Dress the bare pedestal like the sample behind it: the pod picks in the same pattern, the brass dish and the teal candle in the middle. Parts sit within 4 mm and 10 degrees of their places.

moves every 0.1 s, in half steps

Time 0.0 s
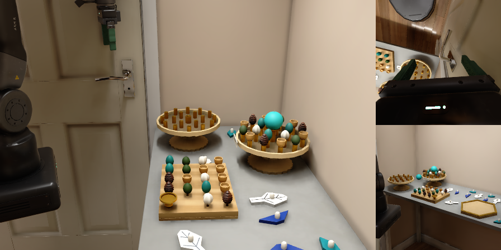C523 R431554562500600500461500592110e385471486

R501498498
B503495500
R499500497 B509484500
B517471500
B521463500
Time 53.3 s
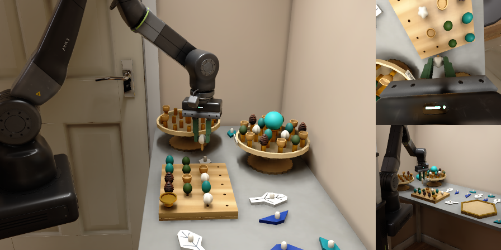C523 R512609488500600500403500523023e448487476

R494410560
R493420577
R491434589
R490448595
R490460601
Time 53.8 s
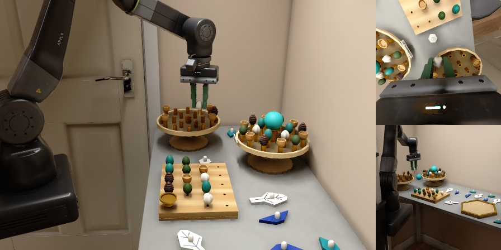C523 R510591511500600500403500523022e438482481

R490470606
R489482610
R489494610
R490504608
R491514604
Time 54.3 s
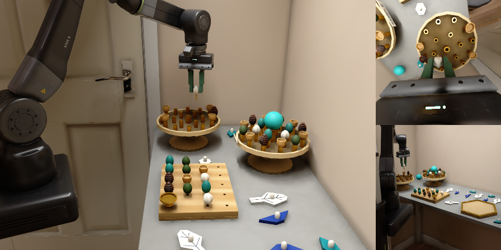C523 R508589540500600500403500523022e438488494

R491522589
R493526562
R495520535
hold
R500500500
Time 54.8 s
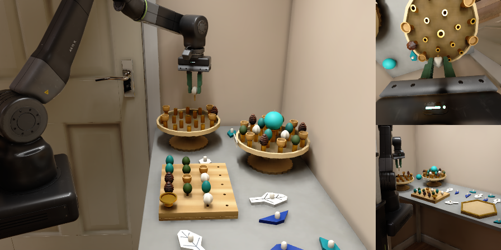C523 R507594553500600500403500523022e440494503

hold
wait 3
R500498496
hold
hold
hold
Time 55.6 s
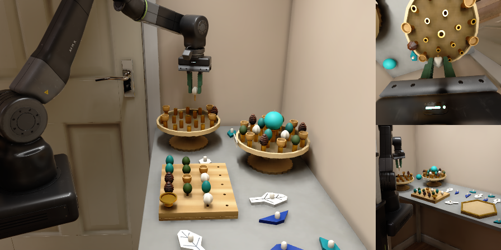C523 R507594552500600500403500523022e440494503

R499522497
R498544499
R498550499
R499540497
R499534497
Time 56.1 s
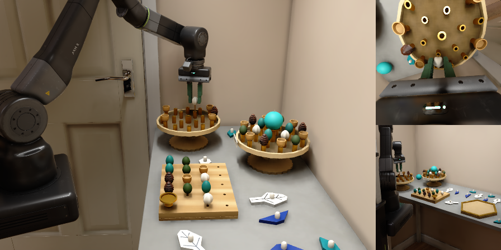C523 R507604552500600500403500523022e442497506

R499530497
R499528497
R499524497
R499514497
hold
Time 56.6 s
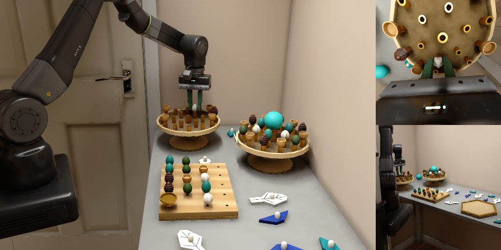C523 R507610552500600500403500523023e444500508

hold
R499498497500500500511
hold
hold
hold
R499488497
